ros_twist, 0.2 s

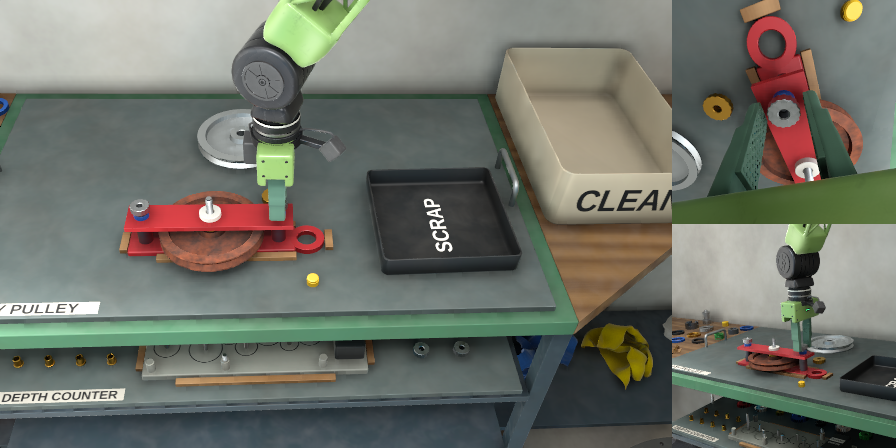R 874 54 83, 0 0 -100, -35 94 0, 36. Camera 567 758 775, 21 -70 -68, -94 -33 4

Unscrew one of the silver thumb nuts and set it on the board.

twist: {linear: {x: 0.000, y: 0.000, z: 0.000}, angular: {x: 0.00, y: 0.00, z: -0.02}}
gripper: {position: 0.000}
